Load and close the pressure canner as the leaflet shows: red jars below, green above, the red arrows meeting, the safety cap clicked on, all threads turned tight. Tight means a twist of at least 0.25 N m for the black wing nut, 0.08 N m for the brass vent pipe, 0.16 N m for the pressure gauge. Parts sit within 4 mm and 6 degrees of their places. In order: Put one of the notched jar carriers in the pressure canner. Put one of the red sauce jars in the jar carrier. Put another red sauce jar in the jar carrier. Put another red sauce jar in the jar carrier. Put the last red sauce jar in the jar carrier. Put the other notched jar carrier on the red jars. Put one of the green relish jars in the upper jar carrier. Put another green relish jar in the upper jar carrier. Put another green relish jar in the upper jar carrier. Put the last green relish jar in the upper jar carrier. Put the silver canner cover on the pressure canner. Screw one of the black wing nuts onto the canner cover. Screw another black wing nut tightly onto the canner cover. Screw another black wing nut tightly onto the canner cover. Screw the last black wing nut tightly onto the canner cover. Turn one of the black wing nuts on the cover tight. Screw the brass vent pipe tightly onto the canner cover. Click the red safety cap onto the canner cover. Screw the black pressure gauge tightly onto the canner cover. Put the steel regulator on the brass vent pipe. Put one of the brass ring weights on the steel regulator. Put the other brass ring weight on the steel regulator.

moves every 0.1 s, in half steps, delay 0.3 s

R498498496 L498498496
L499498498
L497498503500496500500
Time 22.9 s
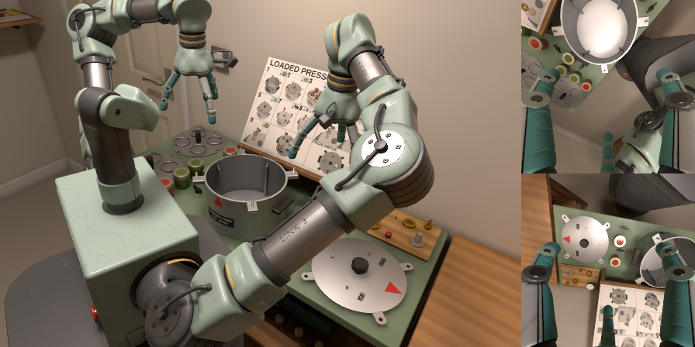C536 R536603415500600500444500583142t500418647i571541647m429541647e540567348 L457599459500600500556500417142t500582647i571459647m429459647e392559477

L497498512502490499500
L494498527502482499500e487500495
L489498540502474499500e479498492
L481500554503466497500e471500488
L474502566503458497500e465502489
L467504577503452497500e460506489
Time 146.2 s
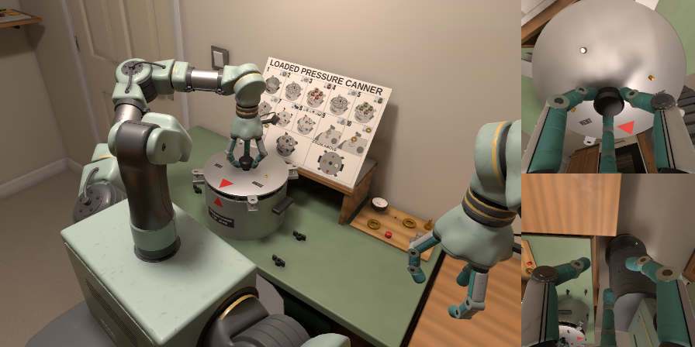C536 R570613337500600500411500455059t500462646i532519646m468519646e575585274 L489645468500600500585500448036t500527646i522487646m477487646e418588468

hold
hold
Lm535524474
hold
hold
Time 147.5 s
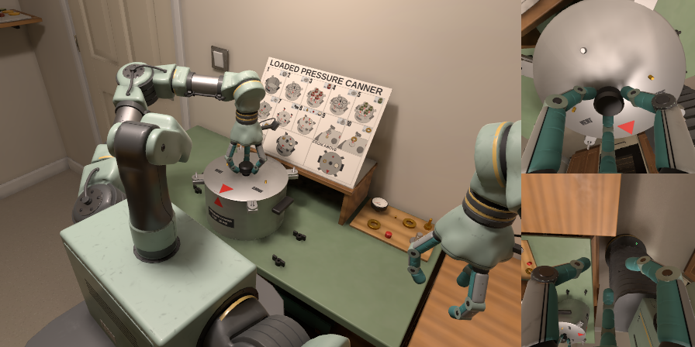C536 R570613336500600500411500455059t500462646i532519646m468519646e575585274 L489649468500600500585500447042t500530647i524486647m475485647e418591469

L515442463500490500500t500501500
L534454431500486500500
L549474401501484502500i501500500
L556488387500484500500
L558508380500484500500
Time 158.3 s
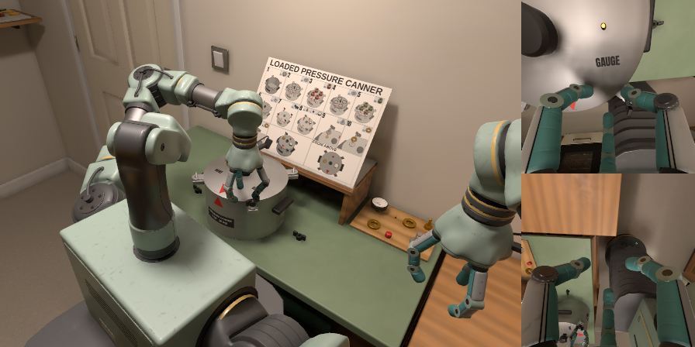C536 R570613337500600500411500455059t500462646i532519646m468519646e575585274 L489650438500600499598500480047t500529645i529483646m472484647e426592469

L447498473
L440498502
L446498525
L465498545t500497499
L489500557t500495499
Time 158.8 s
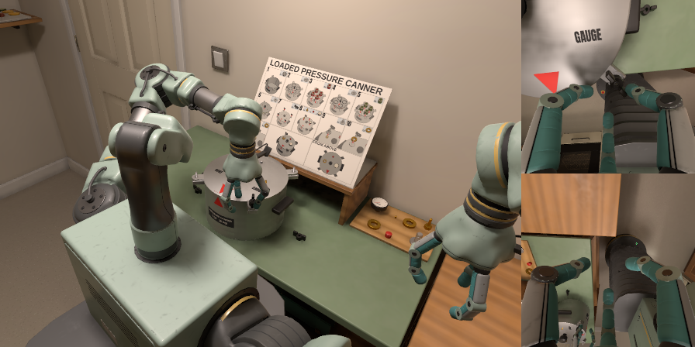C536 R570613336500600500411500455059t500462646i532519646m468519646e575585274 L486650428500600500598500480053t500538647i528483646m472484647e430591469

L521500554t500494499
L544500542t500495499
L558500514t500499500
L557500485
L538498458t500504501
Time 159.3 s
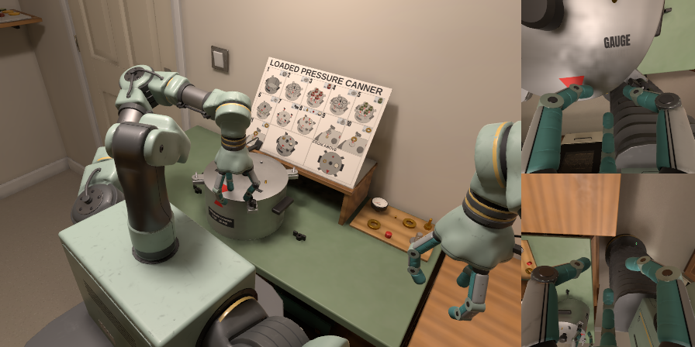C536 R570613336500600500411500455059t500462646i532519646m468519646e575585274 L483650437500600499598500479049t500532646i528483646m472484647e420593470

L515498444t500505501
L485498443t500506501
L461498454t500505501
L445498478
L441498505
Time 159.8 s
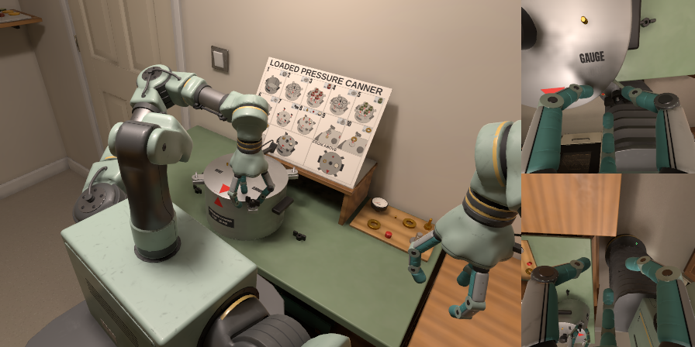C536 R570613337500600500411500455059t500462646i532519646m468519646e575585274 L491651432500600500598500480049t500532646i528483646m472484647e431592469

L451500532t500498500
L469500550t500496500
L498500557t500494499
L525498554t500494499
L547500534
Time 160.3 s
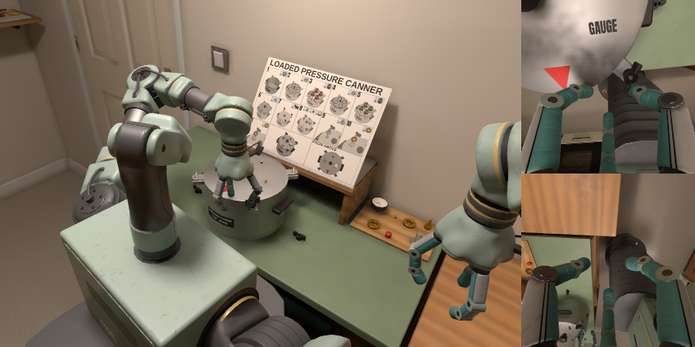C536 R570613336500600500411500455059t500462646i532519646m468519646e575585274 L482651431500600500598500479054t500539647i528483646m472484647e424592470

L558500508
L553500477t500503501
L537498454t500504501
L508498442t500505501
L488496442t500505501
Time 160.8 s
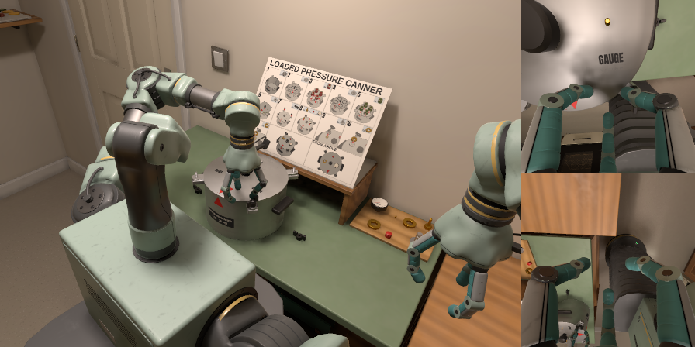C536 R570613337500600500411500455059t500462646i532519646m468519646e575585274 L488651438500600499598500480047t500529646i528483646m472484647e424593470

L487494453t500505501
L493492468
hold
Lt500497499
L500498500
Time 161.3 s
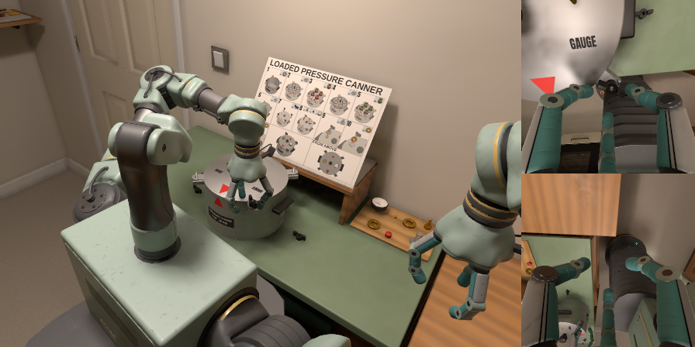C536 R570613336500600500411500455059t500462646i532519646m468519646e575585274 L490651428500600500598500480052t500537647i528483646m472484647e433592469

hold
Lt500498500
L497496499t500499500
L497478499500498500500
L496454500500494500500
L488438523500484500500
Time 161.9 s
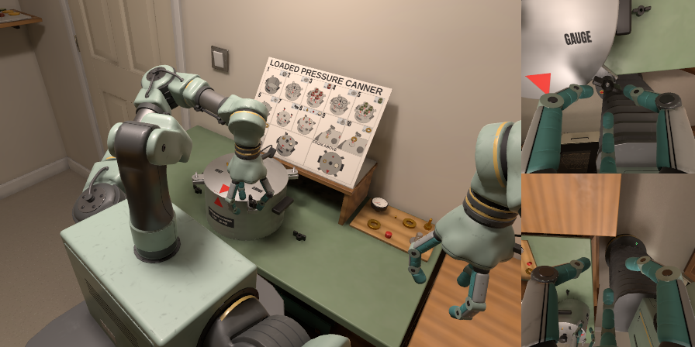C536 R570613336500600500411500455059t500462646i532519646m468519646e575585274 L491650427500600500598500480050t500534646i528483646m472484647e434592468

L474436552500472500500
L461450586500462500500
L449472611497458499500
L443488626497456499500e401512503
L441498632498456501500
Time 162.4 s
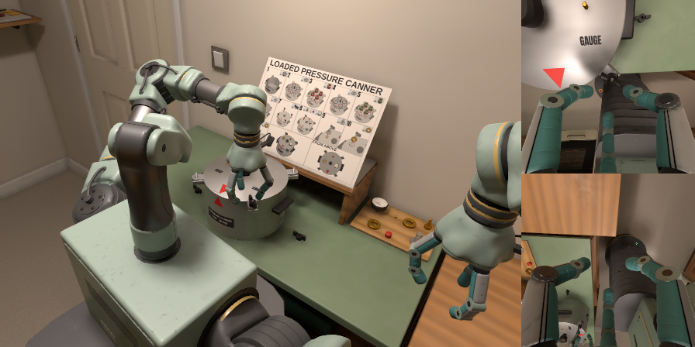C536 R570613336500600500411500455059t500462646i532519646m468519646e575585274 L489642430500600500599500487049t500533646i528483646m472484647e430587467

L441498632500456500500
L442498629500456500500
L442498629500456500500
L442498629500456500500
L444504630500456500500
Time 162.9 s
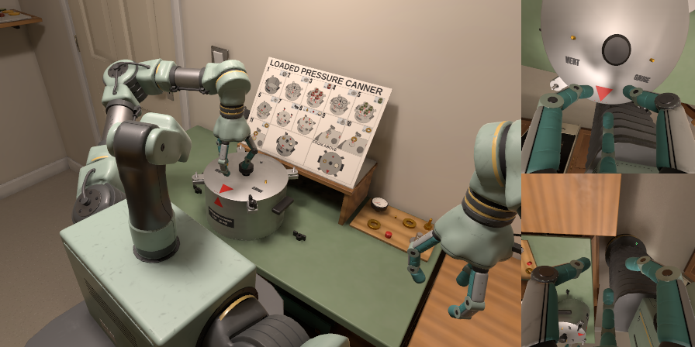C536 R570613337500600500411500455059t500462646i532519646m468519646e575585274 L479639456500600498598500519049t500533646i528483646m472484647e410590468

L449512630500456500500
L459528628500456500500
L469546626500456500500
L481564619500456500500
L493580612500456500500
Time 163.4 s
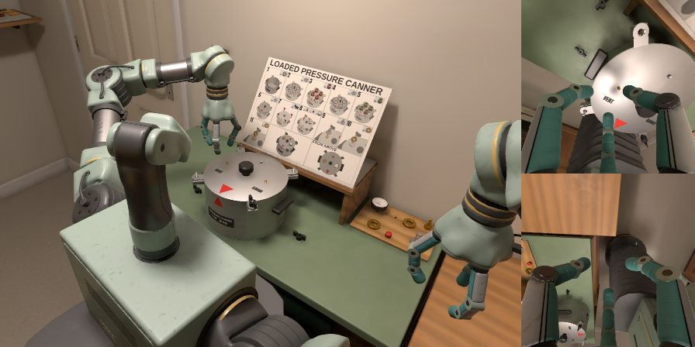C536 R570613336500600500411500455059t500462646i532519646m468519646e575585274 L467639483502600497587500550049t500533646i528483646m472484647e399594467

L502594601502456499500
L509602594502456499500
L513610581502460499500
L514618568501464497500
L510616548501474497500
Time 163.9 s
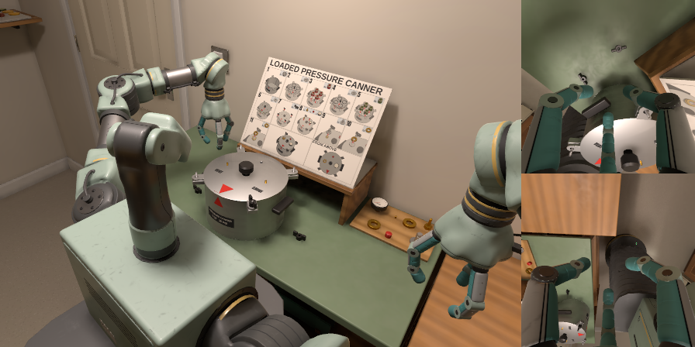C536 R570613337500600500411500455059t500462646i532519646m468519646e575585274 L464653509503600496566501575049t500533646i528483646m472484647e404601471

L505606528
L503574512
L501540502
hold
hold
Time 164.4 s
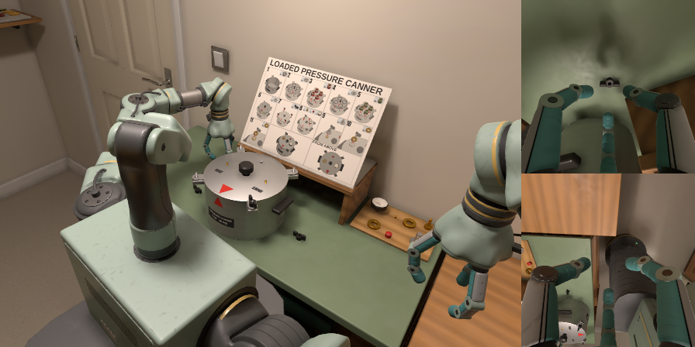C536 R570613337500600500411500455059t500462646i532519646m468519646e575585274 L466678523504600497547501588049t500533646i528483646m472484647e413615475

hold
hold
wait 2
L500496496
hold
hold
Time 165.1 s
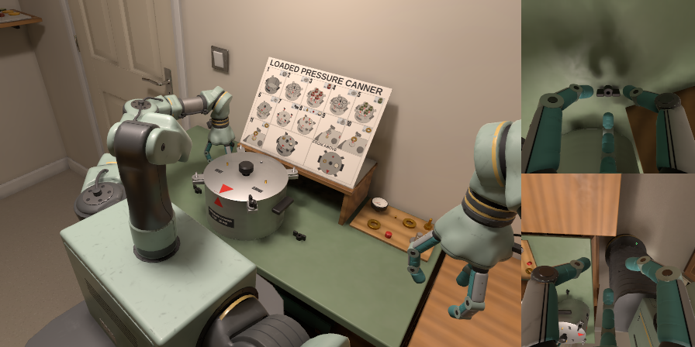C536 R570613337500600500411500455059t500462646i532519646m468519646e575585274 L466683524505600497547500588049t500533646i528483646m472484647e414618475

hold
L499512498t500499500i499501500m503501499
L499528498498502501500t500495500i496502500m505503499
L499542498m505503500
L499544498t500495500i496502500m504502500
L499530498t500495500i496502500m504502500
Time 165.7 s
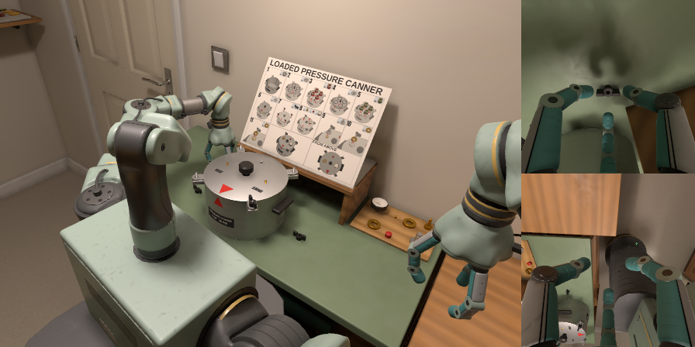C536 R570613336500600500411500455059t500462646i532519646m468519646e575585274 L466684523505600497547500588048t500532646i528484646m473484647e414618475

Lt500495500i496502500m504502500
Lt500495500i496502500m504502500
Lt500495500i496502500m504502500
Lt500495500i496503500m504503500
Lt500495500i496503500m504503500
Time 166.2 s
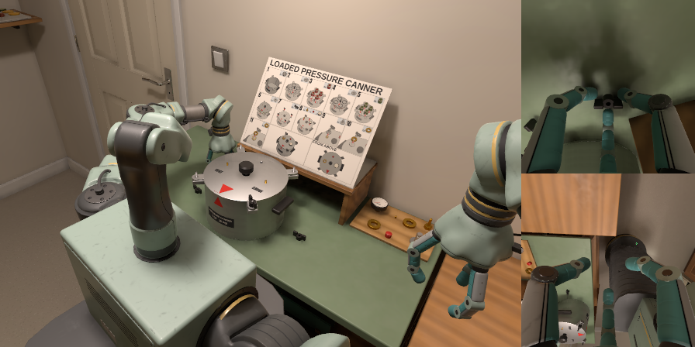C536 R570613337500600500411500455059t500462646i532519646m468519646e575585274 L466691523504600496548501588032t500524646i522487646m479488647e415622475

Lt500495500i496503500m504503500
Lt500495500i496502500m505502500
Lt500501500i496502500m501500500
Lt500501500i495502500m500500499
Li495503500
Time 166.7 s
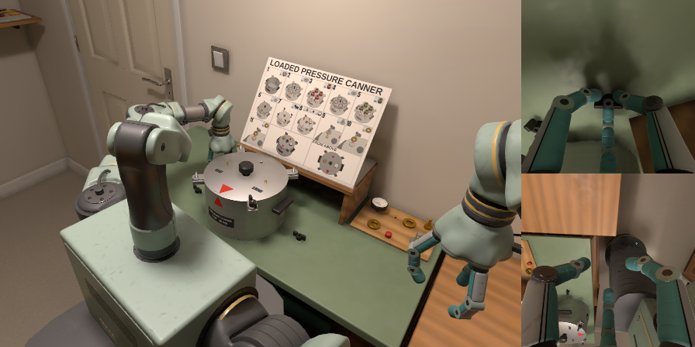C536 R570613337500600500411500455059t500462646i532519646m468519646e575585274 L466691523504600496548501588019t500516647i517491647m484491647e415622475

Li495503500
L499494498t500499499i498501499m502501499
L499488498t500494497i493504495m508504496
L499468498t500489495i487507492m514508493
L499446498502498499500t500491496i489506494m513507494
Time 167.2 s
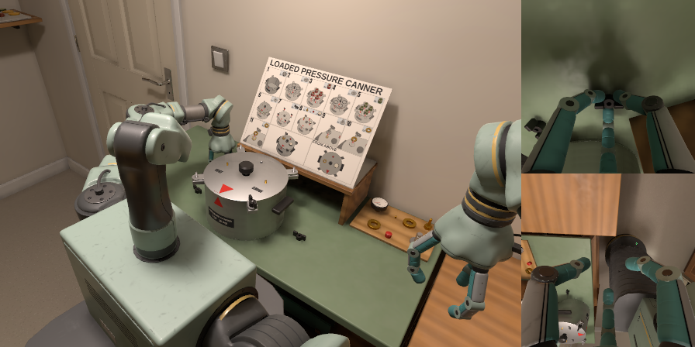C536 R570613336500600500411500455059t500462646i532519646m468519646e575585274 L466691523504600496548501588017t500517647i512494647m483491647e415622475

L498416496502488499500i490505495
L498394496500476500500
L501380493500466500500
L504378490500458500500m511507494
L512382482501456502500
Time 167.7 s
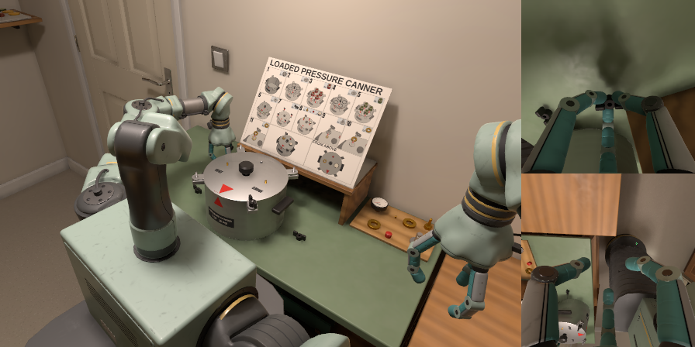C536 R570613337500600500411500455059t500462646i532519646m468519646e575585274 L466681523505600497544501590013t500515646i510495646m485491646e414618475

L520384474501454502500
L529390461500454500500
L537398449500456500500
L552418432500468500500
L564440421498482501500
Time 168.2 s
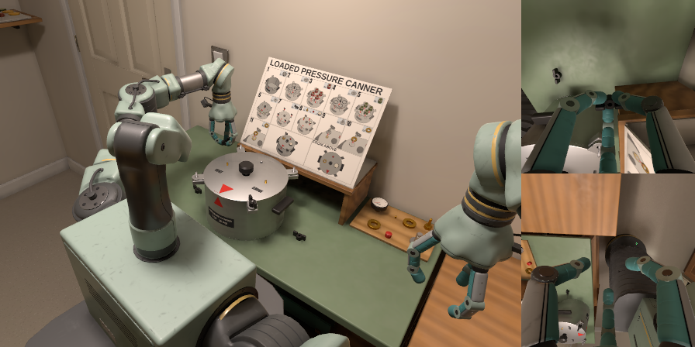C536 R570613337500600500411500455059t500462646i532519646m468519646e575585274 L469657520505600499515500599013t500515646i510495646m485491646e414606473

L562466421
L552484434
L532494458
L515498479
hold
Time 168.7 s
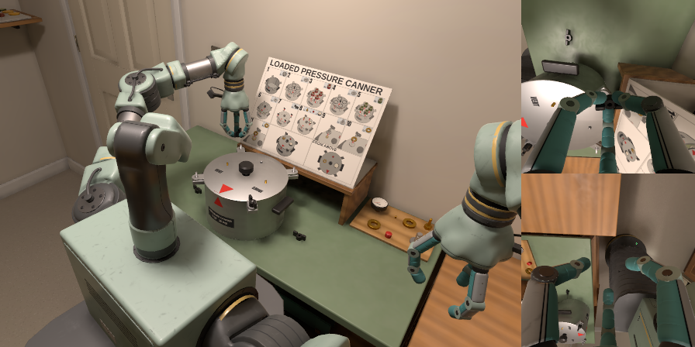C536 R570613336500600500411500455059t500462646i532519646m468519646e575585274 L480643506505600499497501600013t500515646i510495646m485491646e417597471

hold
hold
Li491504495m511508494
L497500499502500499500
L496504500
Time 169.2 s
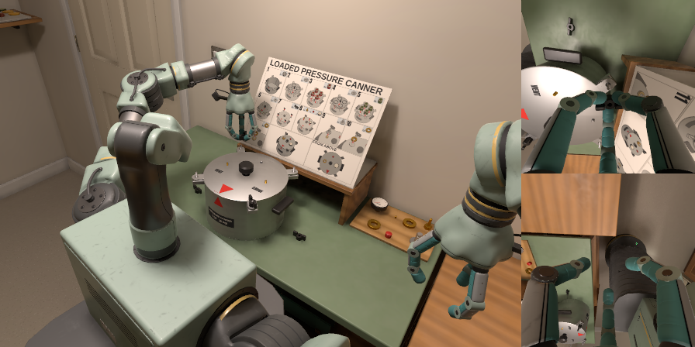C536 R570613336500600500411500455059t500462646i532519646m468519646e575585274 L484643503505600499497501600013t500515646i510495646m485491646e419597471

L494508501504500498500
L491510499
L491512499503500497500
L493512499503500497500
L496512500
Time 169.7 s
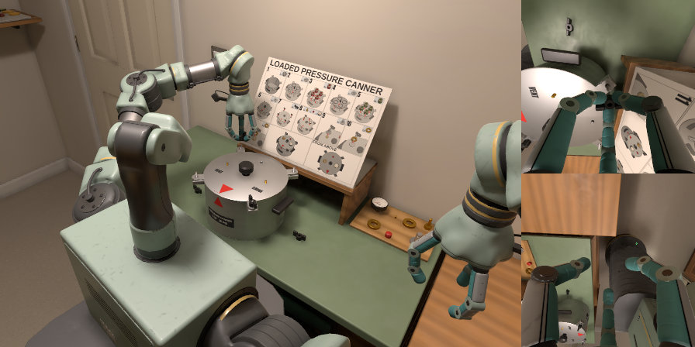C536 R570613336500600500411500455059t500462646i532519646m468519646e575585274 L483644503505600500497500600013t500515646i510495646m485492646e418597471

L495512498502500499500
L496512500
L495512498502500499500
L497512499
L497512499
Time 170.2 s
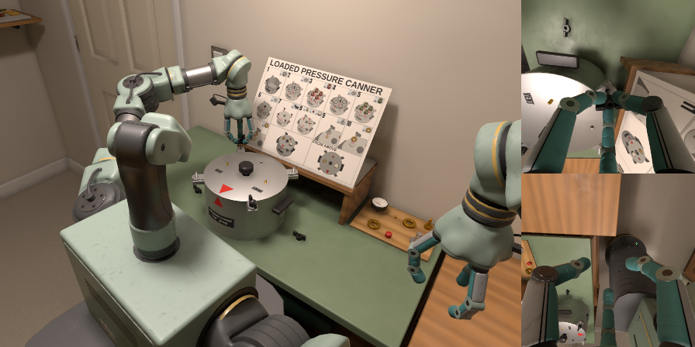C536 R570613336500600500411500455059t500462646i532519646m468519646e575585274 L482647503507600502497498600013t500515646i510495646m485492646e416600472

L499512498
L499512498i492504496m512507494
L499512498
hold
L497502497
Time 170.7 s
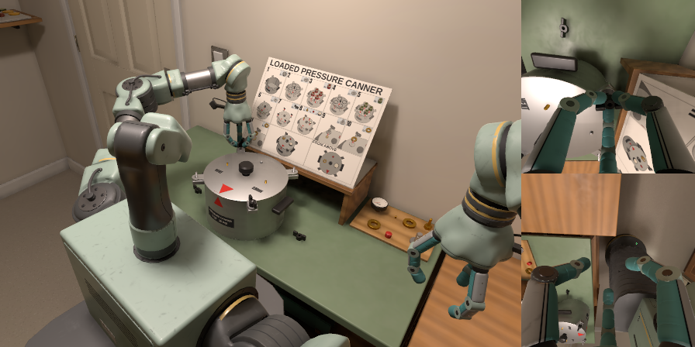C536 R570613336500600500411500455059t500462646i532519646m468519646e575585274 L482650503507600502497498600013t500515646i510495646m485492646e414601472

Lt500491496i491505495m512508493
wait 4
L497498499
Lm513509493
hold
Lt500490495i490505494m514509492
hold
Lm514510492
Lt500489495i490506494
Lt500494497i494503497m509506495
Lt500499499i499501499m502501499
L497496499501502502500t500501500i501499500m499499500
L500494496498500505500t500502500i502499500m498499500
L505490491498498510500t500503500i503498500m498499500
L507488486496498510500t500507500i508496500m495497500
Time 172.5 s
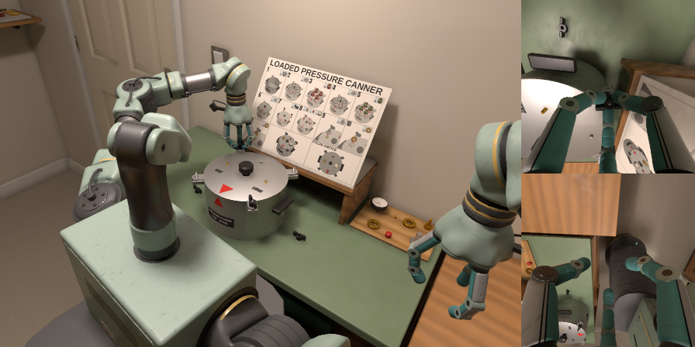C536 R570613336500600500411500455059t500462646i532519646m468519646e575585274 L482652503507600502497498600014t500515646i511494646m485491646e414603473

L513490479498500510500t500517500i516491501m488493500
L528492475t500518500i517489501m490494500
L540494466t500515500i510493501
L535496455t500508500i503497500
L515498444
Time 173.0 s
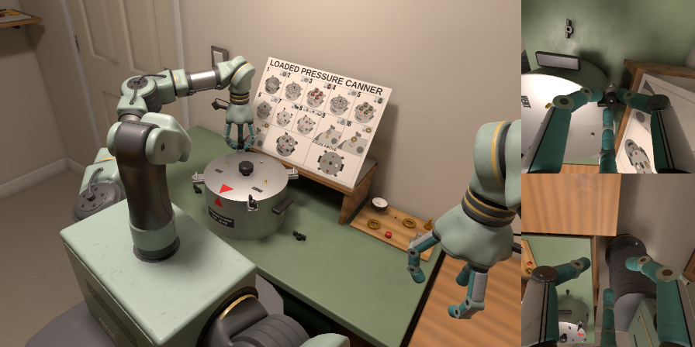C536 R570613337500600500411500455059t500462646i532519646m468519646e575585274 L483650502501600500497500600032t500526646i519490646m478487646e418600472

L487500443t500498500
L461498454t500495500
L442498477t500492499
L437500505t500492499
L442500533t500494500
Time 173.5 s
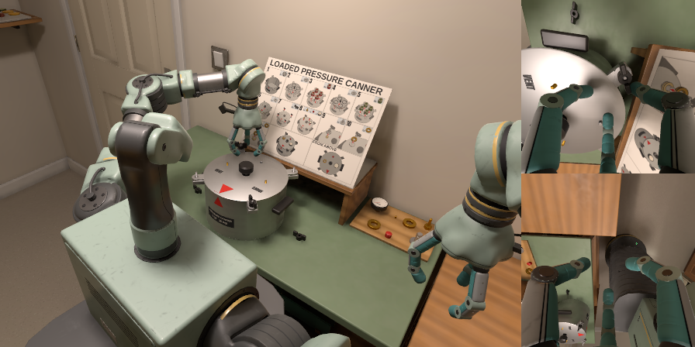C536 R570613337500600500411500455059t500462646i532519646m468519646e575585274 L488650493500600501497499600057t500543647i529483647m471484646e420600472

L465500552t500497500
L495502561t500500501
L525502553
L548502532t500504502
L556498504500500500500t500505502
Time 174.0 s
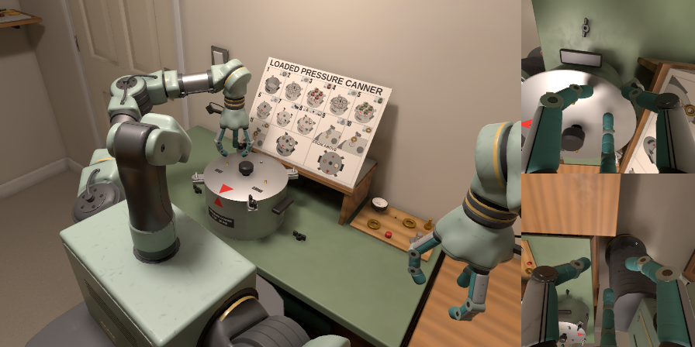C536 R570613336500600500411500455059t500462646i532519646m468519646e575585274 L478650493500600501498499600048t500530645i529483647m471483646e411600472

L550496474t500505501
L534496453
L509496440
L482498442t500498500
L456498458t500496499
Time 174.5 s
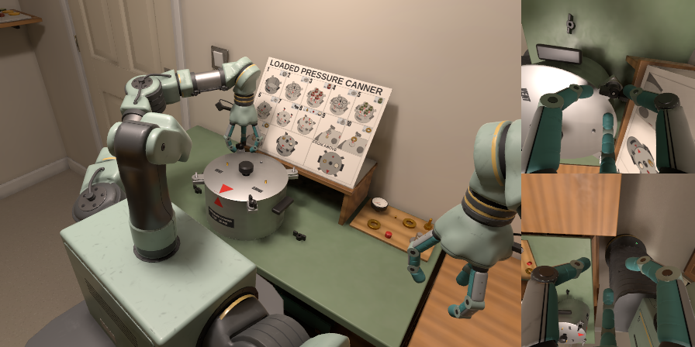C536 R570613337500600500411500455059t500462646i532519646m468519646e575585274 L486651499500600500497500600051t500535647i529483647m471483646e421600472

L444498480t500494499
L439498511t500494499
L450498536t500496499
L473500555
L502500560
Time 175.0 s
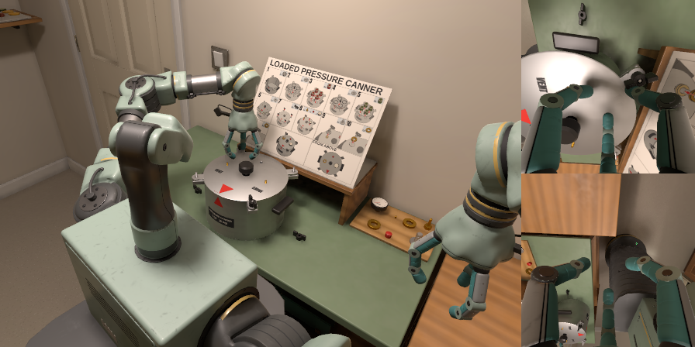C536 R570613336500600500411500455059t500462646i532519646m468519646e575585273 L484651490500600501498499600051t500535647i529483647m471483646e415600472

L529502548t500504501
L548500527t500505502
L556498498t500506502
L548496471
L530496448t500503500
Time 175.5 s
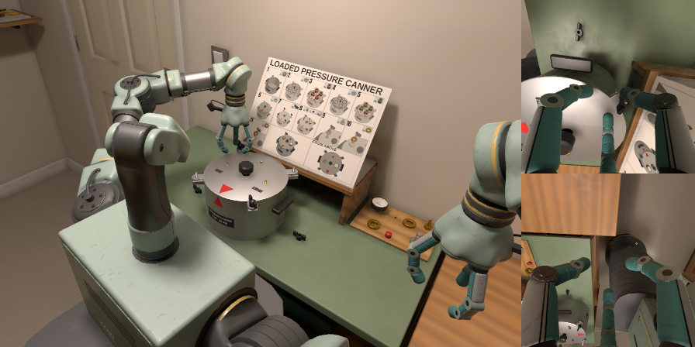C536 R570613336500600500411500455059t500462646i532519646m468519646e575585274 L480651499500600500497500600047t500529645i529483647m471483646e415600472

L505498439
L475498446t500498499e467498499
L453498461t500495499
L441498488t500493499
L439498515t500494499
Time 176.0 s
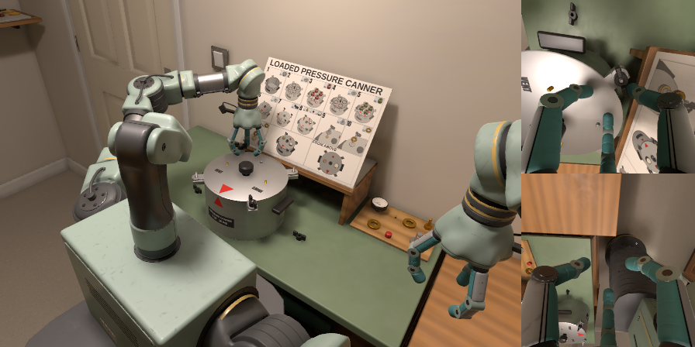C536 R570613337500600500411500455059t500462646i532519646m468519646e575585274 L488651494500600500497500600054t500539648i529483647m471483646e421600472

L453498542t500496499
L479500557
L510500559t500502501
L535502546t500504502
L552500519t500506502
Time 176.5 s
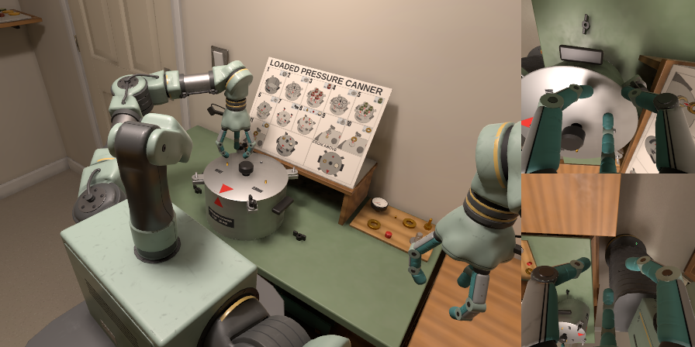C536 R570613336500600500411500455059t500462646i532519646m468519646e575585273 L479651492500600500498500600047t500530646i529483647m471483646e411600472

L555498501t500506502
L544492496t500505501
L526486500
L510474502
L496468506500494500500t500498499
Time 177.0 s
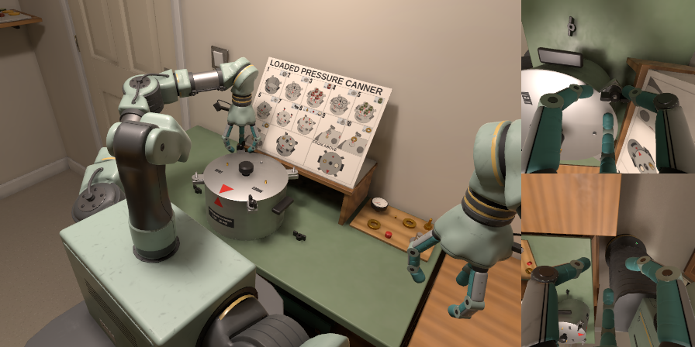C536 R570613337500600500411500455059t500462646i532519646m468519646e575585274 L485651500500600500497500600050t500533647i529483647m471483646e420600472

L483474511500480500500
L478486514500472500500
L481496510500476500500t500499500
hold
hold
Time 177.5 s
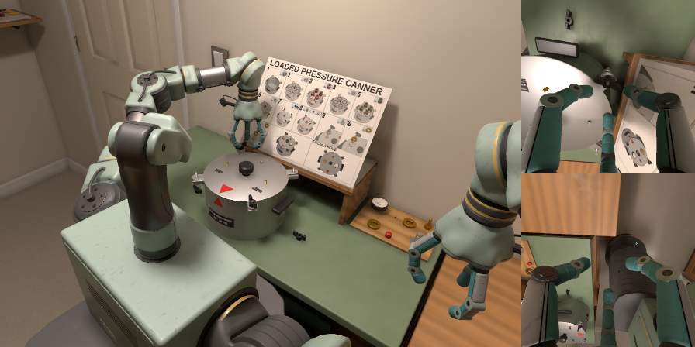C536 R570613336500600500411500455059t500462646i532519646m468519646e575585274 L488647501500600500494500600050t500534647i529483647m471483646e424597471

hold
hold
hold
L500498500t500495500i494504500m506503500
L500498500500496500500i491505500m509505500
L500508500499470498500t500495500i496503500m504502500
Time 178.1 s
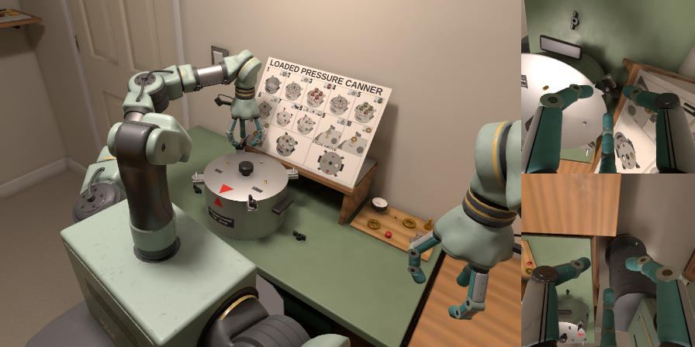C536 R570613336500600500411500455059t500462646i532519646m468519646e575585274 L486647503500600500483500599050t500533647i529483647m471483646e423597471

L499518498499442498500t500495500i496503500m504503500
L497526499500444500500t500497500i499500500m500501500
L497526499500472500500t500494498i491505497m509505497
L498516494502524499500t500498500i499501500m502501500
L497508493502568499500t500494498i493504497m507504497
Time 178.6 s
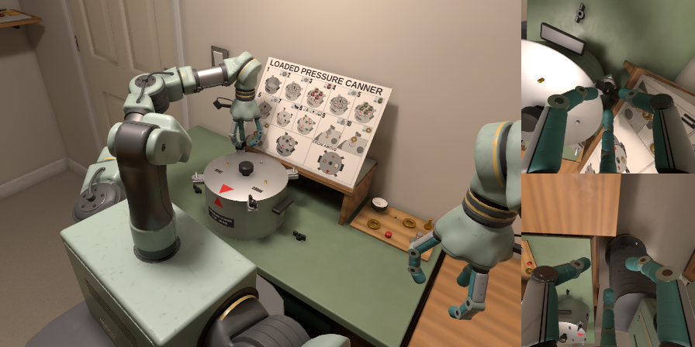C536 R570613336500600500411500455059t500462646i532519646m468519646e575585274 L486649503500600500464500593034t500526647i522488647m478487647e423599472

L495500489502598499500t500501501i503499501m498498501
L493498488500610500500t500501501m497498501
L493496488500614500500i505498502
L492498491500614500500
L490498491500614500500
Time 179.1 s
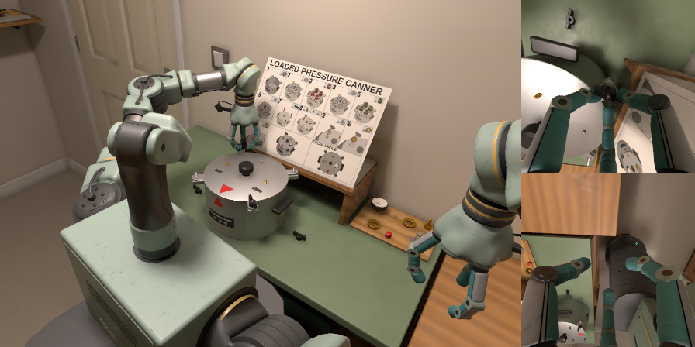C536 R570613337500600500411500455059t500462646i532519646m468519646e575585274 L486652502501600500494500600025t500523646i517490645m483490645e421600472

L490498491500612500500i503500501
L489498494500612500500t500498499i504501501
L489498494500614500500
L488498497500614500500t500496499i505503501
L488498498500610500500
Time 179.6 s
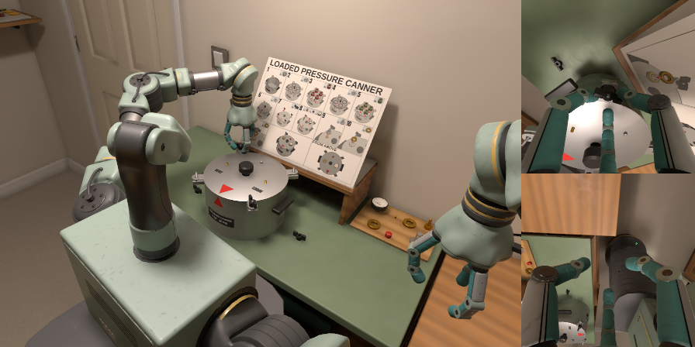C536 R570613337500600500411500455059t500462646i532519646m468519646e575585274 L484652501501600500569499572031t500525647i518486646m480488646e419598472

L490498498500590500500
L495498498500568500500t500494498i507504501
L496498495500550500500t500493498
L498496496500484500500t500492497i511507501
Li512509501
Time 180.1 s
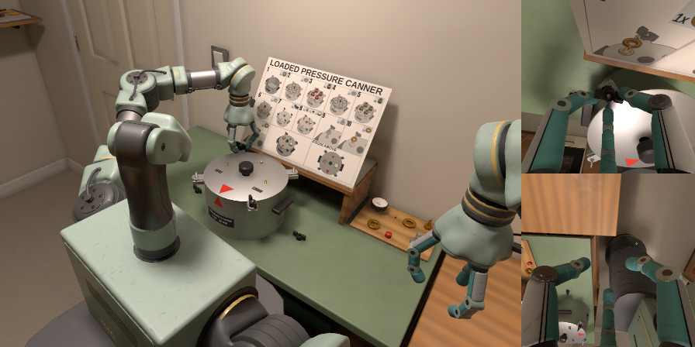C536 R570613337500600500411500455059t500462646i532519646m468519646e575585274 L482652501501600500600499506031t500527648i515484646m480488646e417596471

Lt500492497i513509501
Lt500492497i510507501
Lt500491497i510508501
L499496498500494500500t500500498i518503501m493496501
L501496497500480500500t500502498i520503501
